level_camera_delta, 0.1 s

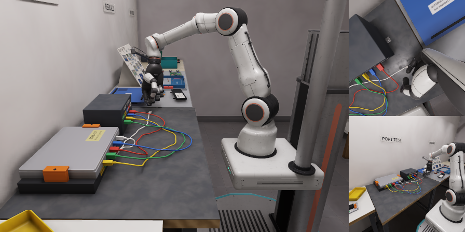R -103 348 1128, 22 57 -79, -32 81 49, 7, tips 25 47 154, 25 87 157, 9 61 105, -14 57 94, -31 56 85. Base. Camera 417, 0 35 94, 100 0 0

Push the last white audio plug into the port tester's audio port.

R499501497506522483499t500501500i500500500m500500500r500500499l500500500 B500500500
